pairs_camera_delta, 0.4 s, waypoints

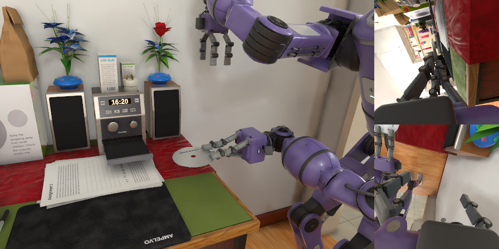R 86 -226 940, -3 93 37, -37 -35 86, 128. L 73 84 761, -94 15 -32, 2 93 38, 0. Camera 423, 3 -93 -37

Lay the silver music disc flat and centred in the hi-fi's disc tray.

R: position x=+0 y=+0 z=+0 grip=+1 | L: position x=-159 y=-45 z=+0 rotation rx=+2.6 ry=+12.0 rz=-6.2 grip=-1
